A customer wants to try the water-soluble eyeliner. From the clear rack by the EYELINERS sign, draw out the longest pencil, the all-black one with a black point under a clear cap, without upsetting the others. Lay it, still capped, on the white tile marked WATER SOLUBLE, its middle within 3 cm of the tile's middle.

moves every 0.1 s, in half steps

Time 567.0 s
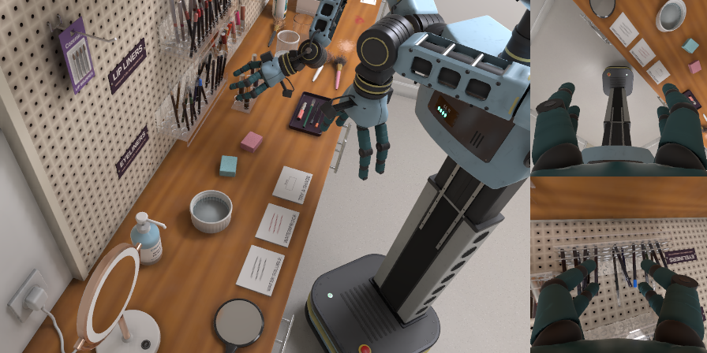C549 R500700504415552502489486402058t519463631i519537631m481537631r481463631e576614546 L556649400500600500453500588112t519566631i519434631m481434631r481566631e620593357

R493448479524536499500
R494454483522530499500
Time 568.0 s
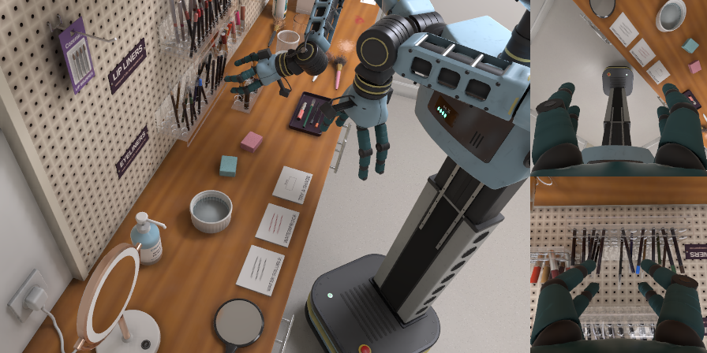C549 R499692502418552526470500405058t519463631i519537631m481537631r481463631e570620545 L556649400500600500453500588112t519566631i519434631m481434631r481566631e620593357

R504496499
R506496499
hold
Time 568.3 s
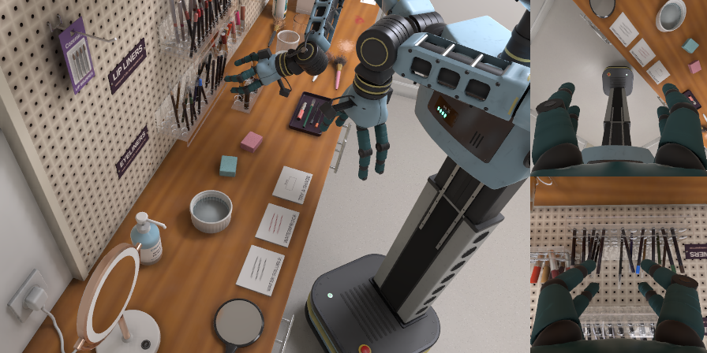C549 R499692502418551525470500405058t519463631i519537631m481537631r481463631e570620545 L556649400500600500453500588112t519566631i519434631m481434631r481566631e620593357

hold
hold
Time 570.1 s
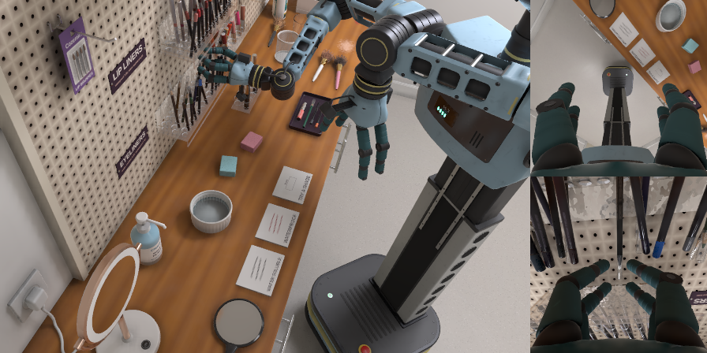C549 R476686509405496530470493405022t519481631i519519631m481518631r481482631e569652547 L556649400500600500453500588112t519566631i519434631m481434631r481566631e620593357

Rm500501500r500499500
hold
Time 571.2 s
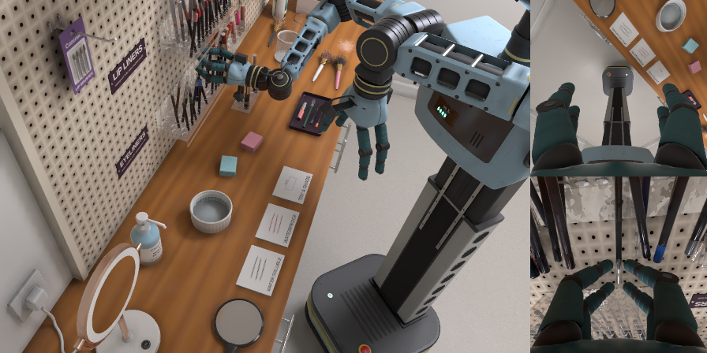C549 R475687509405496530470493405012t519486631i519514631m481513631r481487631e569654547 L556649400500600500453500588112t519566631i519434631m481434631r481566631e620593357

Rt500505500i500495500m500494500r500506500
Rt500505500i500495500m500494500r500506500
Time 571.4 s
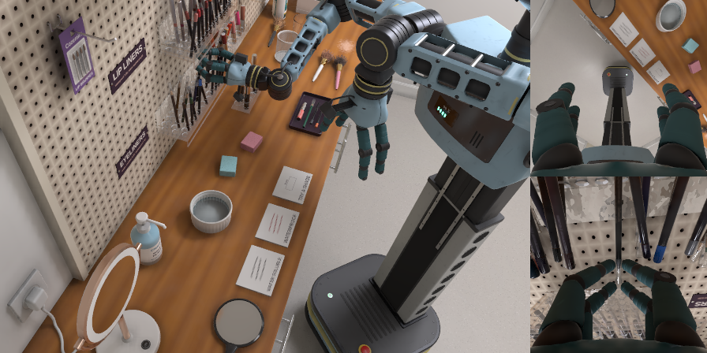C549 R475687509405496530470493405007t519489631i519512631m481510631r481490631e569654547 L556649400500600500453500588112t519566631i519434631m481434631r481566631e620593357

Ri500498500m500494500r500506500
Rt500502499i500497499m500497499r500503499
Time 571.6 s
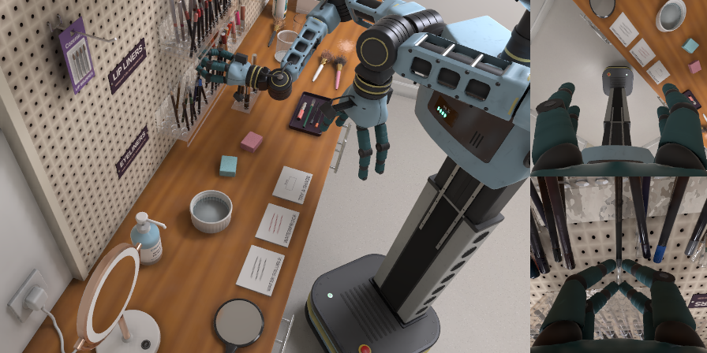C549 R475687509405496530470493405006t519490632i519512632m481507632r481493632e569654547 L556649400500600500453500588112t519566631i519434631m481434631r481566631e620593357

Rt500505497i500492496m500494496r500506496
Rt500508496i500487494m500490494r500510494
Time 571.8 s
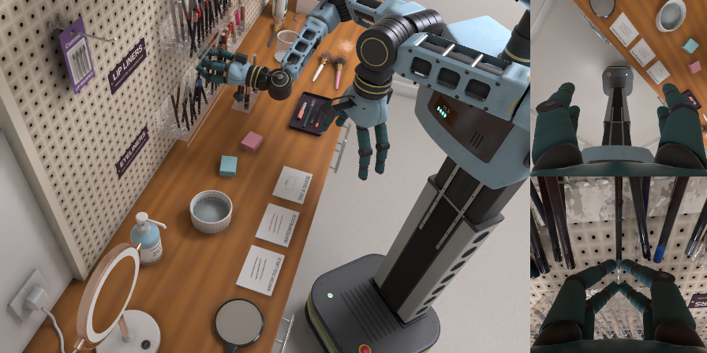C549 R475687509405496530470493405005t519490631i519511631m481506630r481494630e569654547 L556649400500600500453500588112t519566631i519434631m481434631r481566631e620593357

hold
hold
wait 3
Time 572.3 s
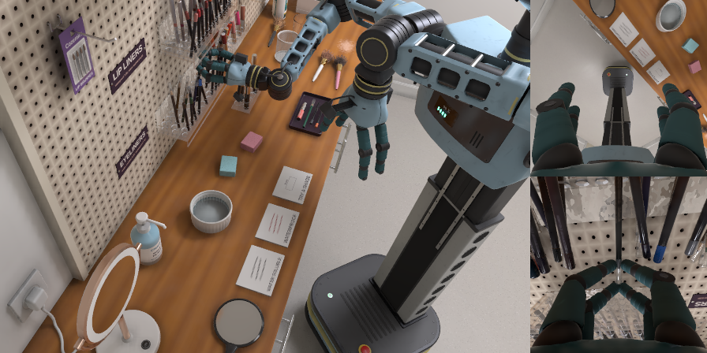C549 R475687509405496530470493405004t519490631i519510631m481506630r481494630e569654547 L556649400500600500453500588112t519566631i519434631m481434631r481566631e620593357

R511494495502502508500
R521490491505502515500
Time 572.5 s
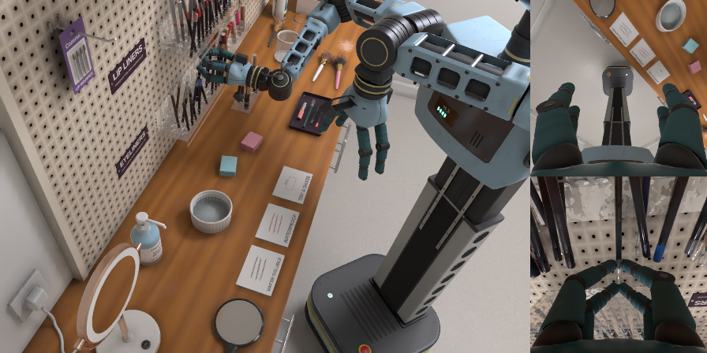C549 R476686509405494531470493405004t519490631i519510631m481506630r481494630e569655547 L556649400500600500453500588112t519566631i519434631m481434631r481566631e620593357

R530486485511502522500
R535484484514502528500
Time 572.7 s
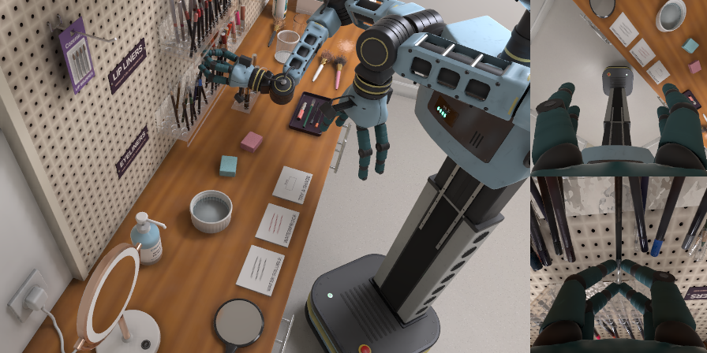C549 R478685508406487531470494405004t519490631i519510631m481506630r481494630e569657547 L556649400500600500453500588112t519566631i519434631m481434631r481566631e620593357

R537484482515502530500
R537484484513500532500
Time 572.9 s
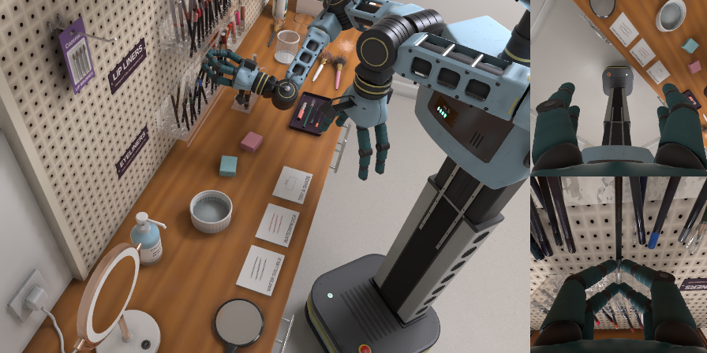C549 R481684506407478531470496405004t519490631i519510631m481506630r481494630e570660546 L556649400500600500453500588112t519566631i519434631m481434631r481566631e620593357

R538484485512500528500
R540484487511500524500
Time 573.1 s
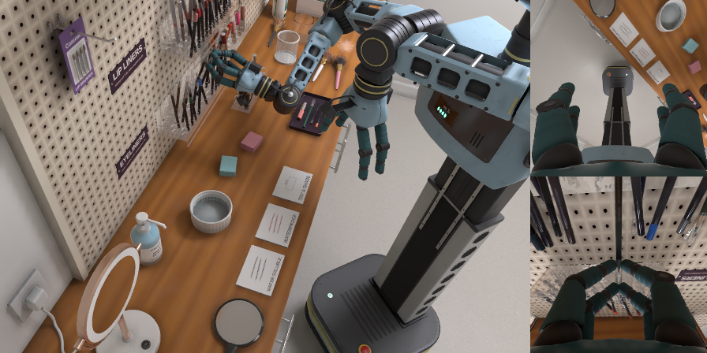C549 R484682505409470530470497405004t519490631i519510631m481506630r481494630e571663545 L556649400500600500453500588112t519566631i519434631m481434631r481566631e620593357

R549484491
R560484495
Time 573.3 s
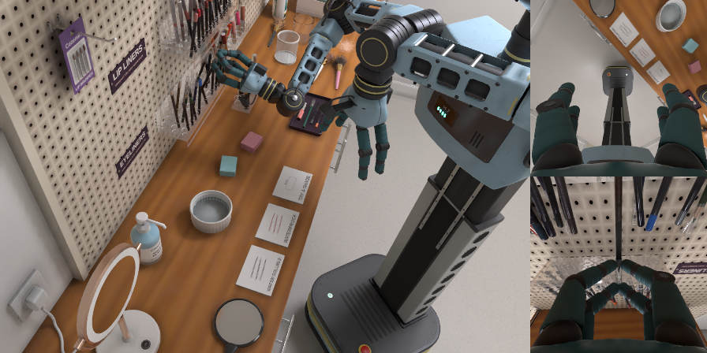C549 R488681504411465529470498405004t519490631i519510631m481506630r481494630e571663546 L556649400500600500453500588112t519566631i519434631m481434631r481566631e620593357

R576486491
R583488486
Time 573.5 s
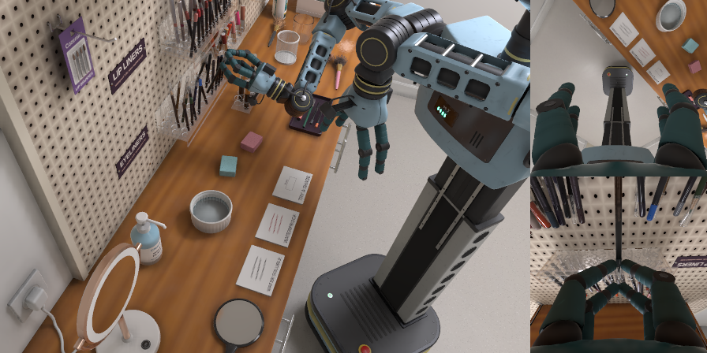C549 R492680504411465529470498405004t519490631i519510631m481506630r481494630e571660547 L556649400500600500453500588112t519566631i519434631m481434631r481566631e620593357

R580492482
R568494483
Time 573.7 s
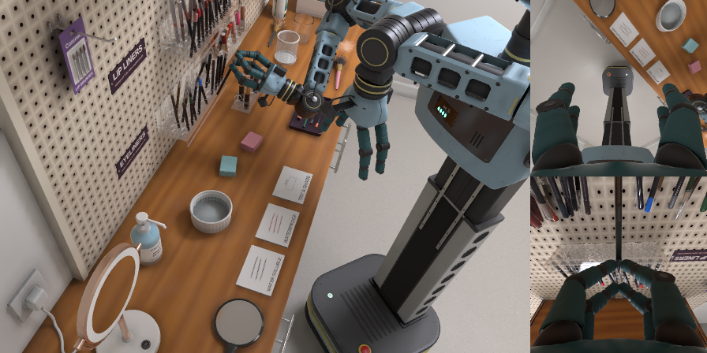C549 R501680502411465529470498405004t519490631i519510631m481506630r481494630e572659547 L556649400500600500453500588112t519566631i519434631m481434631r481566631e620593357

R544498488
R523498493500502502500
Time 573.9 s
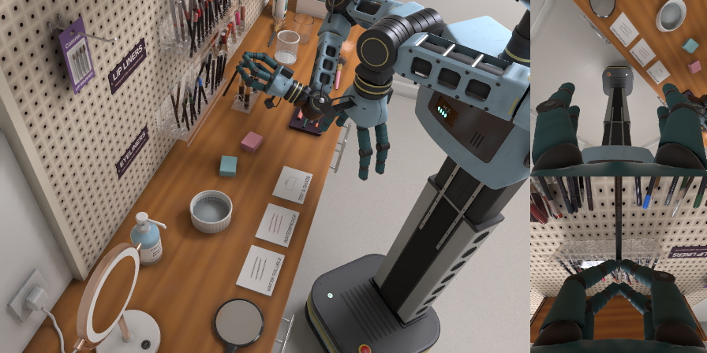C549 R504680501411465529470498405004t519490631i519510631m481506630r481494630e572659548 L556649400500600500453500588112t519566631i519434631m481434631r481566631e620593357

R508498498
hold
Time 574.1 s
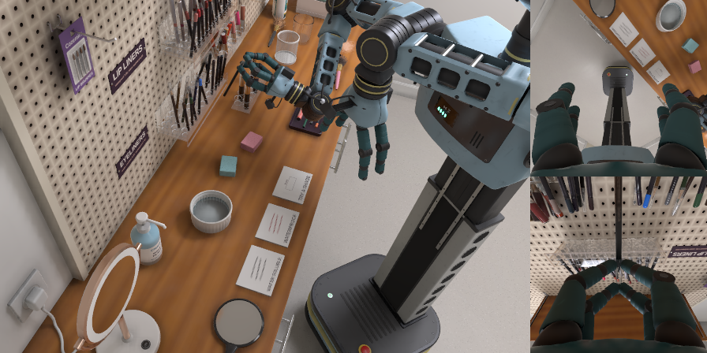C549 R504680501411465529470498405004t519490631i519510631m481506630r481494630e572659548 L556649400500600500453500588112t519566631i519434631m481434631r481566631e620593357

hold
R504498499
R503500495496500499500
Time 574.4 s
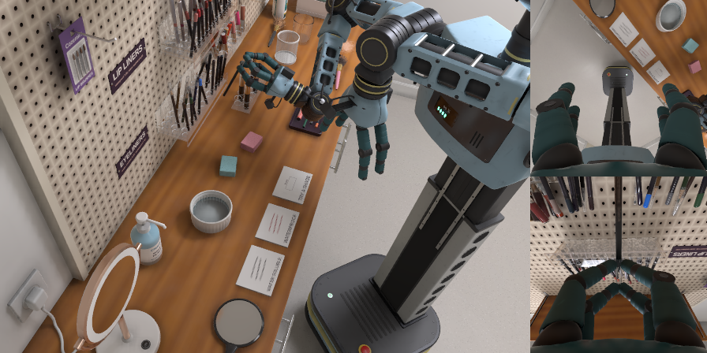C549 R504680501411465529469498405004t519490631i519510631m481506630r481494630e572659548 L556649400500600500453500588112t519566631i519434631m481434631r481566631e620593357

R500502490490502494500
R494504483483504487500
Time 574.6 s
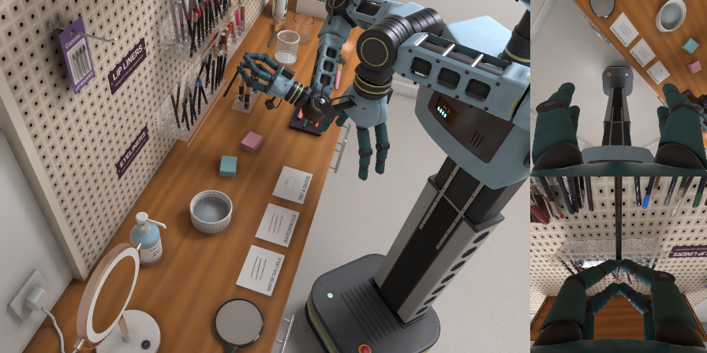C549 R504680501411466530469496405004t519490631i519510631m481506630r481494630e573660547 L556649400500600500453500588112t519566631i519434631m481434631r481566631e620593357

R490506474475504481500
R488510466468504476500
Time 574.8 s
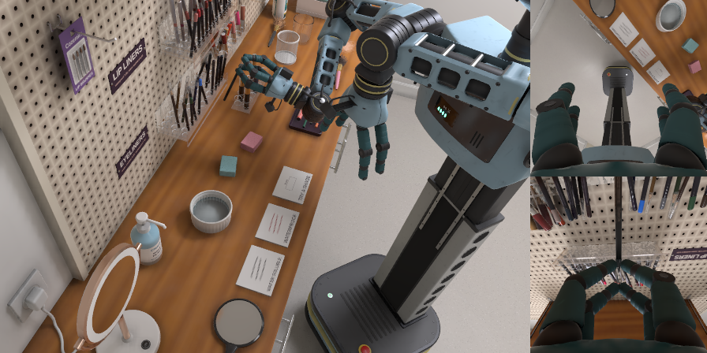C549 R503681499410473534467491406004t519490631i519510631m481506630r481494630e573663547 L556649400500600500453500588112t519566631i519434631m481434631r481566631e620593357

R487512462463504473500
R489514459463504473500
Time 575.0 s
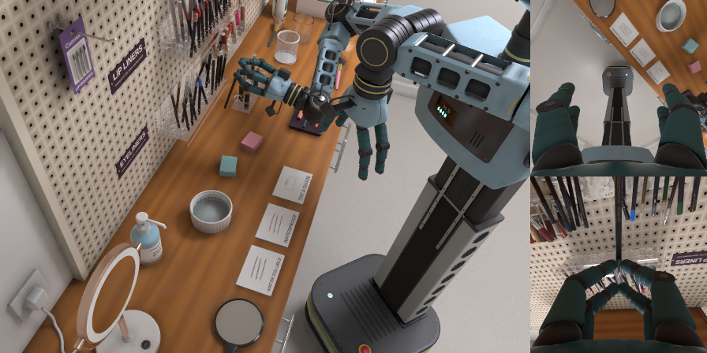C549 R502682497409480537466486407004t519490631i519510631m481506630r481494630e573667545 L556649400500600500453500588112t519566631i519434631m481434631r481566631e620593357

R490516457463504471500
R492516455463504471500
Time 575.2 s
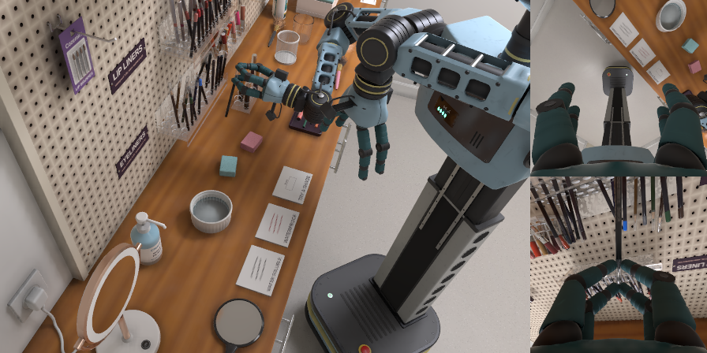C549 R501684493409495540462477410004t519490631i519510631m481506630r481494630e573672542 L556649400500600500453500588112t519566631i519434631m481434631r481566631e620593357

R494516452463504471500
R493518450463502471500
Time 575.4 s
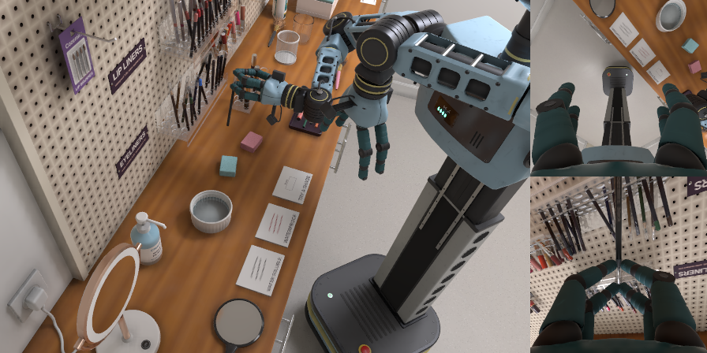C549 R500686489409507542458471414004t519490631i519510631m481506630r481494630e573677539 L556649400500600500453500588112t519566631i519434631m481434631r481566631e620593357

R495520450463502471500
R495520448463502473500
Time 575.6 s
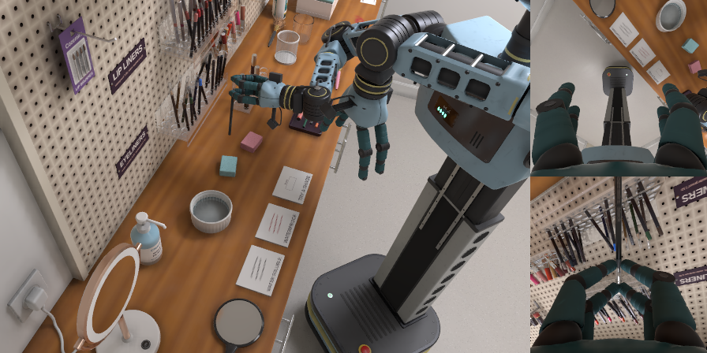C549 R499688485411519541455465418004t519490631i519510631m481506630r481494630e572682535 L556649400500600500453500588112t519566631i519434631m481434631r481566631e620593357

R496522446463504473500
R495524442461504474500
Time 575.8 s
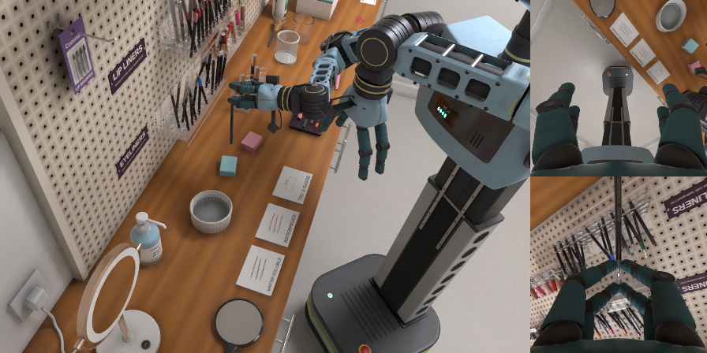C549 R498690481413530539451461422004t519490631i519510631m481506630r481494630e571686530 L556649400500600500453500588112t519566631i519434631m481434631r481566631e620593357

R494526438461502472500
R496528435461502472500
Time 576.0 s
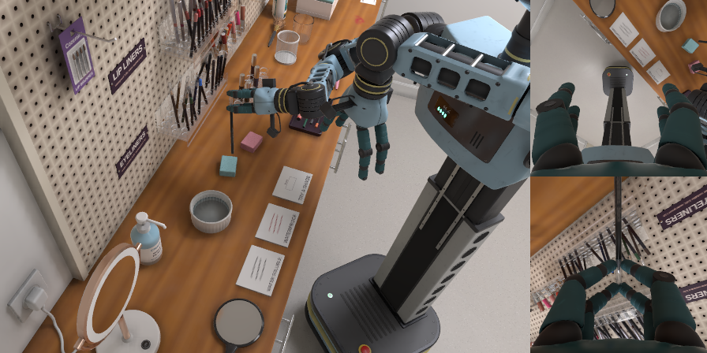C549 R498693475417542536446456428004t519490631i519510631m481506630r481494630e570690524 L556649400500600500453500588112t519566631i519434631m481434631r481566631e620593357

R497530433461504472500
R500534426461504474500
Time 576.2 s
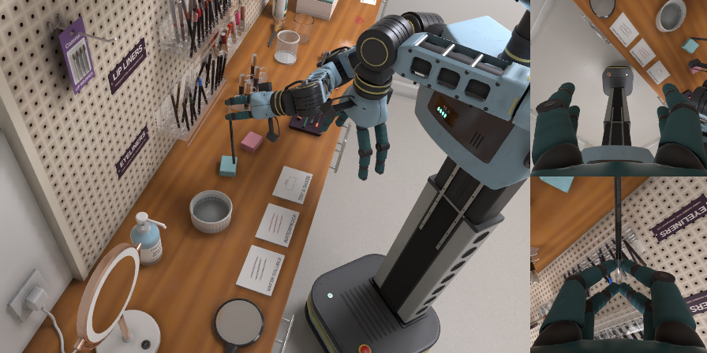C549 R497696470421553532442453434004t519490631i519510631m481506630r481494630e569693518 L556649400500600500453500588112t519566631i519434631m481434631r481566631e620593357

R501538422463504473500
R504542417463504471500
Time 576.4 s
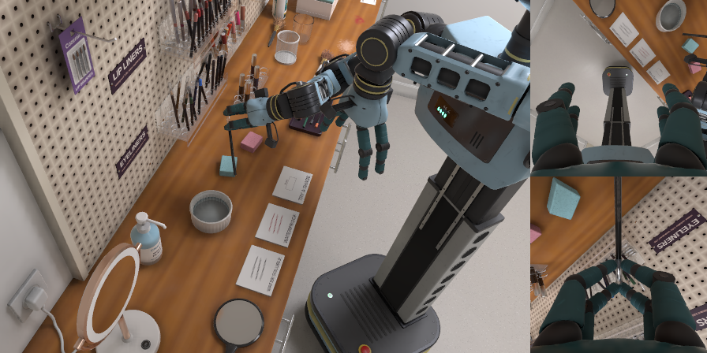C549 R497698465425559528438451438004t519490631i519510631m481506630r481494630e569696511 L556649400500600500453500588112t519566631i519434631m481434631r481566631e620593357

R505548411464506469500
R510554406466506469500
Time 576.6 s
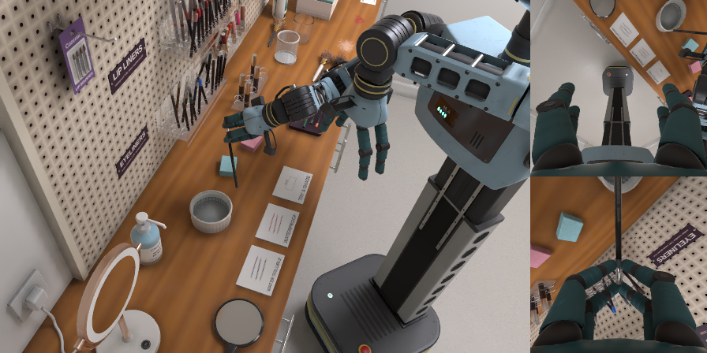C549 R497702458431568523433450445004t519490631i519510631m481506630r481494630e568698504 L556649400500600500453500588112t519566631i519434631m481434631r481566631e620593357

R517560400468508466500
R523564399472508465500
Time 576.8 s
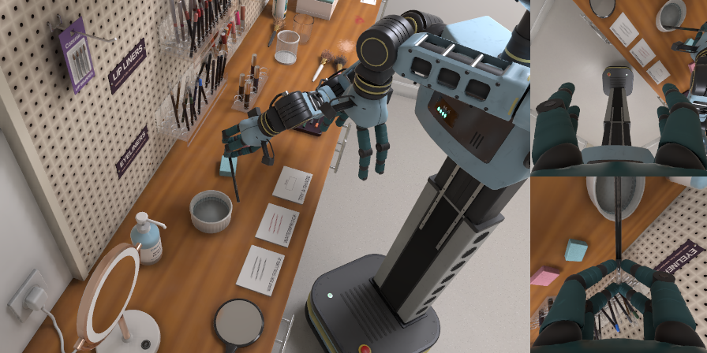C549 R498709448440578516426453452004t519490631i519510631m481506630r481494630e568699497 L556649400500600500453500588112t519566631i519434631m481434631r481566631e620593357

R529566397475510462500
R535570398477510460500
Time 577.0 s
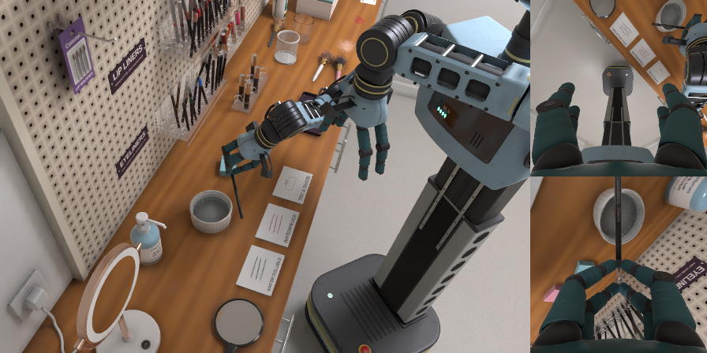C549 R500715439449585511419458458004t519490631i519510631m481506630r481494630e569700489 L556649400500600500453500588112t519566631i519434631m481434631r481566631e620593357

R542570401481510459500
R546568404483512459500
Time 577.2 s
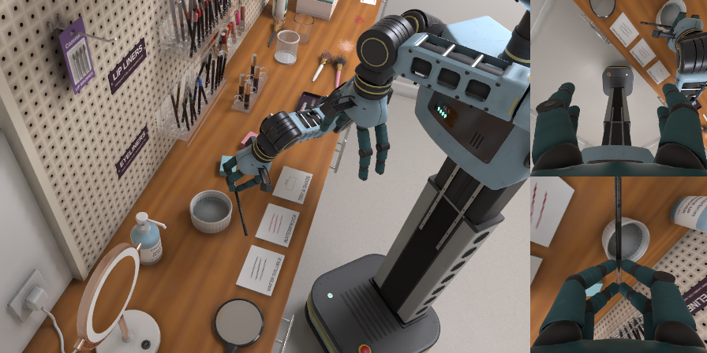C549 R503721430460592508414466463004t519490631i519510631m481506630r481494630e570700481 L556649400500600500453500588112t519566631i519434631m481434631r481566631e620593357

R550566409487512458500
R552564413486514456500
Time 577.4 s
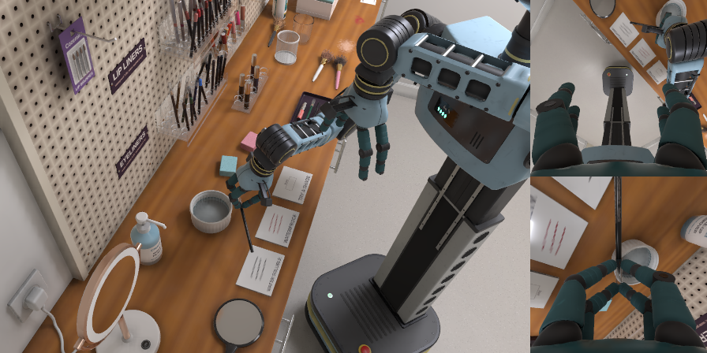C549 R508727422472596505409475468004t519490631i519510631m481506630r481494630e570699474 L556649400500600500453500588112t519566631i519434631m481434631r481566631e620593357

R555560416489514457500
R552562429489514461500
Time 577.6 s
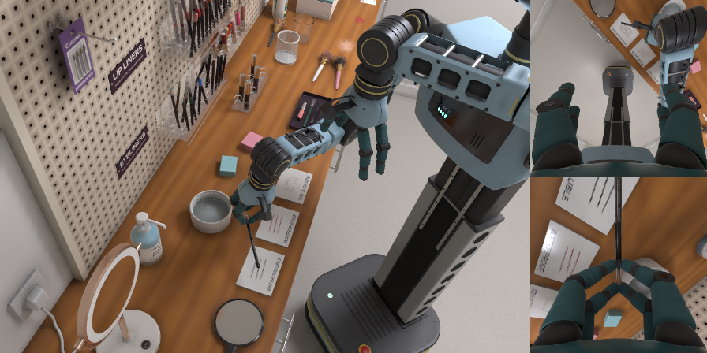C549 R512732415485599503405487472004t519490631i519510631m481506630r481494630e571697468 L556649400500600500453500588112t519566631i519434631m481434631r481566631e620593357

R543564445494510471500
R530562467496508480500
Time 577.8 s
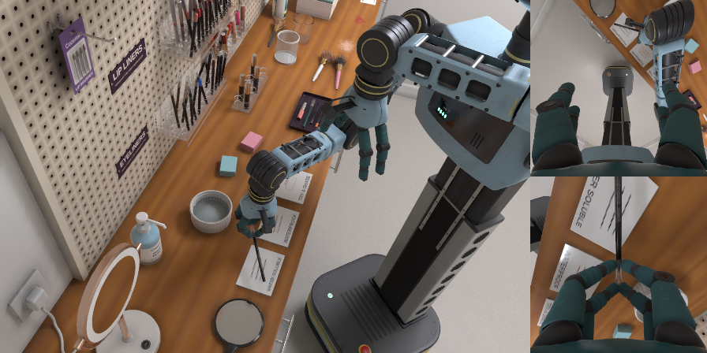C549 R515736410493600502403494475004t519490631i519510631m481506630r481494630e571695463 L556649400500600500453500588112t519566631i519434631m481434631r481566631e620593357

R517554484
R507544496497502497500
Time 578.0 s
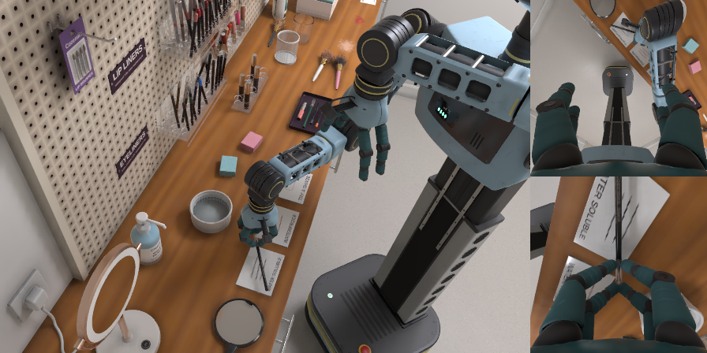C549 R518743407499600501403500478004t519490631i519510631m481506630r481494630e572695461 L556649400500600500453500588112t519566631i519434631m481434631r481566631e620593357

R502536502
R501526504
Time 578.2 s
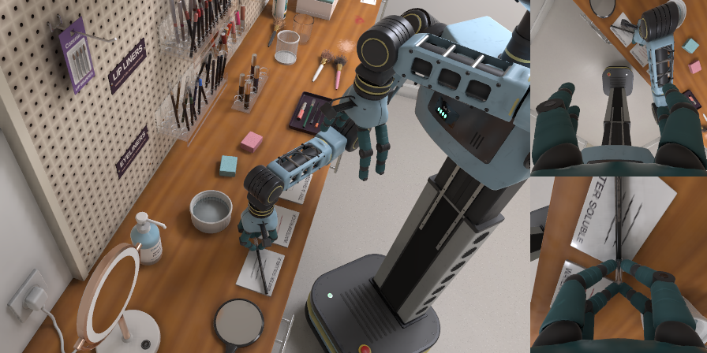C549 R518746407500600500402500478004t519490631i519510631m481506630r481494630e572695461 L556649400500600500453500588112t519566631i519434631m481434631r481566631e620593357

hold
hold
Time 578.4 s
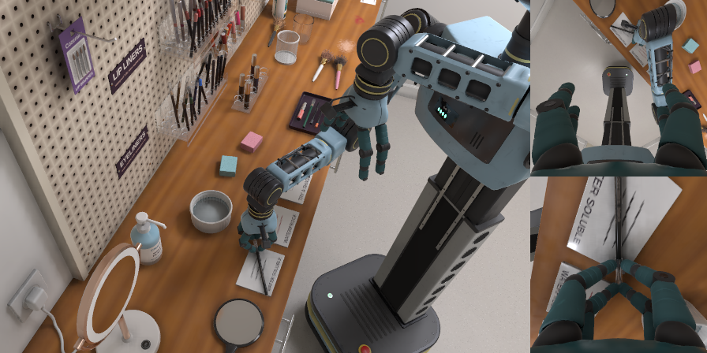C549 R518748407500600500402500478004t519490631i519510631m481506630r481494630e572695462 L556649400500600500453500588112t519566631i519434631m481434631r481566631e620593357

R502500502
hold
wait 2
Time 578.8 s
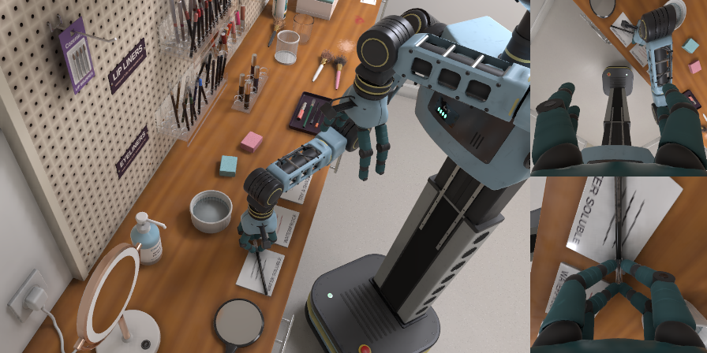C549 R518748407500600500402500478004t519490631i519510631m481506630r481494630e572695462 L556649400500600500453500588112t519566631i519434631m481434631r481566631e620593357

hold
R500500502
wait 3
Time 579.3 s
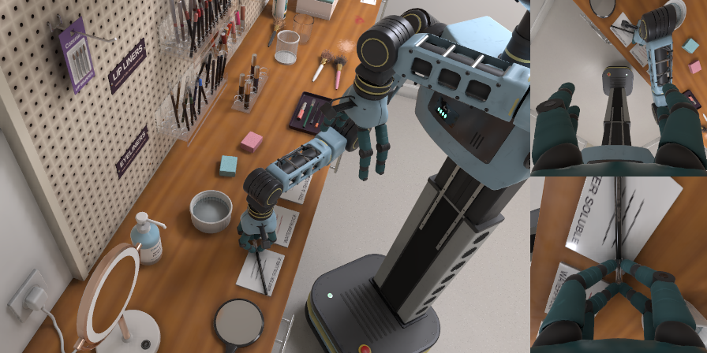C549 R518748407500600500402500478004t519490631i519510631m481506630r481494630e572695462 L556649400500600500453500588112t519566631i519434631m481434631r481566631e620593357

hold
R502500502t500505498i500491496m500493497r500507497
Rt500502500i500497499m500498499r500502499
Rt500499500i500501500m500501500r500499500
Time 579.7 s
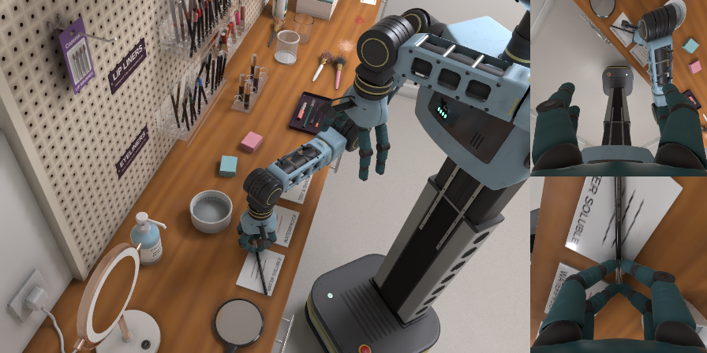C549 R518748407500600500402500478004t519490631i519511631m481506630r481494630e572695462 L556649400500600500453500588112t519566631i519434631m481434631r481566631e620593357

Rt500497500i500503500m500503500r500497500
Rt500494500i500505500m500505500r500495500
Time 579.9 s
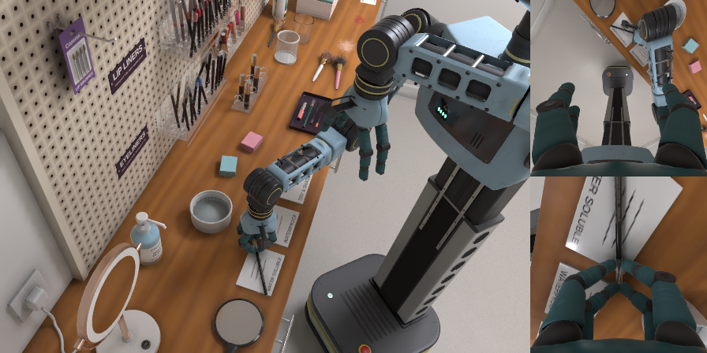C549 R518748407500600500402500478007t519489631i519512631m481508630r481492630e572695462 L556649400500600500453500588112t519566631i519434631m481434631r481566631e620593357

Rt500487500i500512500m500513501r500487501
Rt500486500i500514500m500513501r500487501
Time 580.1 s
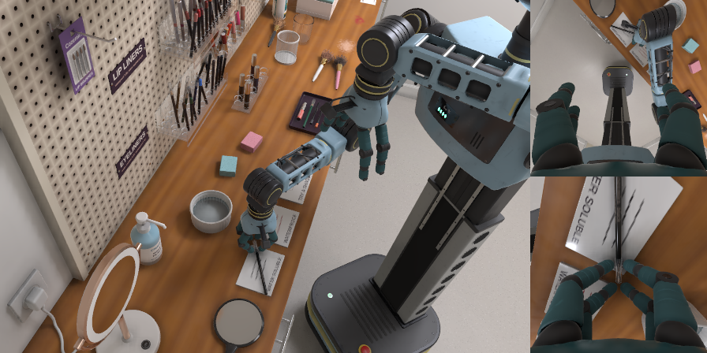C549 R518748407500600500402500478015t519485631i519516631m481512630r481488630e572695462 L556649400500600500453500588112t519566631i519434631m481434631r481566631e620593357

Rt500487500i500513500
Rt500492500i500505500r500492500
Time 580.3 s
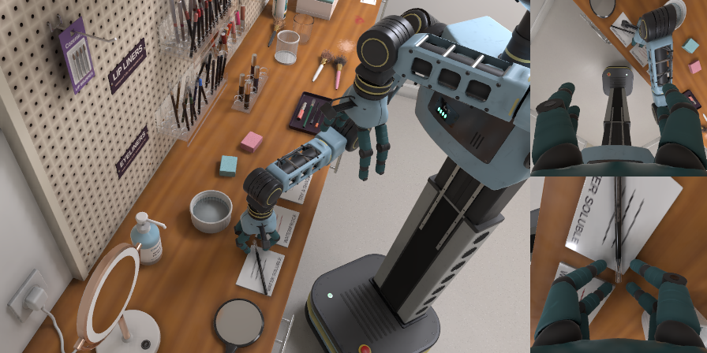C549 R518748407500600500402500478033t519475631i519525631m481520631r481482631e572695462 L556649400500600500453500588112t519566631i519434631m481434631r481566631e620593357

Ri500498500r500494500
R502500502t500500501i500496500r500494500
